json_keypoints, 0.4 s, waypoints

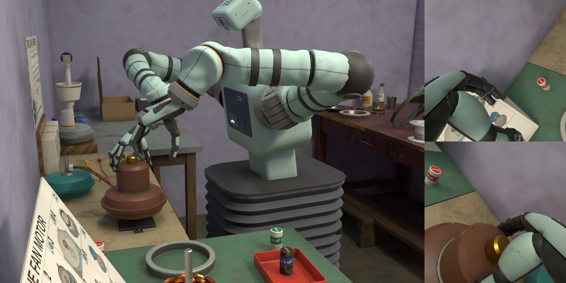R 449 81 162, -1 0 -100, 99 11 -1, 81, tips 12 -9 104, 19 89 104, 3 88 105. L 457 424 283, 0 0 -100, -97 25 0, 47, tips 13 -9 104, 20 -69 105, 5 -69 105. Base. Camera 649 1285 527, -33 -91 -24, -94 34 0
{"right": {"points": [449.9, 80.5, 281.9, 399.1, 75.4, 162.3, 499.1, 86.3, 161.6], "thumb": [12.1, -8.7, 103.6], "index": [18.6, 89.2, 104.0], "middle": [3.2, 87.9, 104.6]}, "left": {"points": [456.4, 424.6, 403.4, 424.3, 432.9, 283.4, 489.1, 415.9, 283.5], "thumb": [13.0, -9.5, 103.9], "index": [19.7, -69.1, 105.4], "middle": [5.4, -69.0, 105.0]}, "base": [0.0, 0.0, 0.000]}

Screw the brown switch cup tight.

{"right": {"points": [450.0, 81.8, 280.6, 416.6, 112.2, 160.4, 484.3, 50.4, 160.9], "thumb": [13.9, 7.0, 107.3], "index": [17.2, 77.0, 107.2], "middle": [3.9, 83.5, 105.8]}, "left": {"points": [457.1, 424.8, 403.3, 424.8, 433.1, 283.2, 489.9, 415.9, 283.4], "thumb": [13.1, -9.4, 104.0], "index": [19.6, -68.9, 105.4]}}
